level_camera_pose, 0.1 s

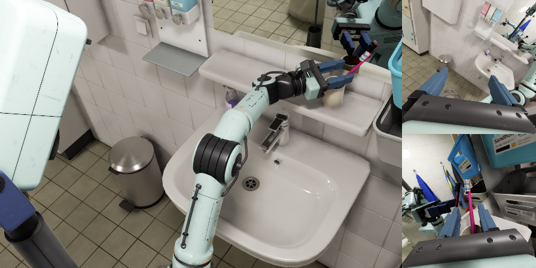R 296 743 872, 96 4 27, 25 20 -95, 42. L -601 729 372, 31 38 87, 94 -23 -24, 94. Camera 1991, -9 73 68, 99 12 0
R574686468596504527525520405042 L350682343531538587594477476094

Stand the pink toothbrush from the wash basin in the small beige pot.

R570685467596504527525520405042
